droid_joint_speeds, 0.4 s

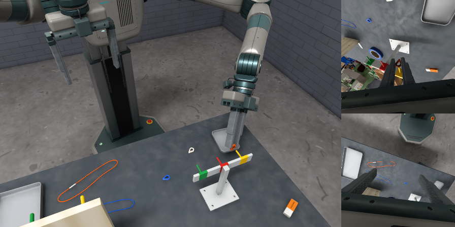R joints 116 47 -90 120 -65 97 -105, 476 -216 383, 0 0 -100, 0 100 0, 128. L joints 85 37 -97 90 -100 37 -125, 772 90 151, 45 -51 -74, 17 86 -49, 17. Torso joints 782. Camera 1052 -327 762, -59 38 -71, 54 84 0

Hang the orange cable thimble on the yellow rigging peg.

[0.00, 0.00, 0.00, 0.00, 0.00, 0.00, 0.00, 0.00, -0.01, -0.06, 0.02, -0.13, 0.09, 0.01, -0.11, 0.93, 0.000]
